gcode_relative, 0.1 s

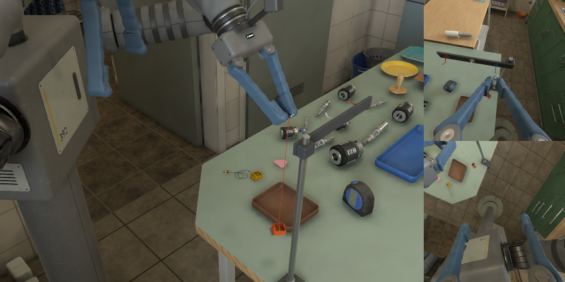R 290 -178 478, 0 0 -100, -12 -99 0, 124. L 538 -107 358, 52 -48 -71, -68 -73 0, 8. Camera 491 -741 745, -10 81 -57, 99 10 -4

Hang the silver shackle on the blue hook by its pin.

T2 G91 G1 X1.5 Y-2.1 Z-1.2 A0.0 B0.0 C0.0 S5.4
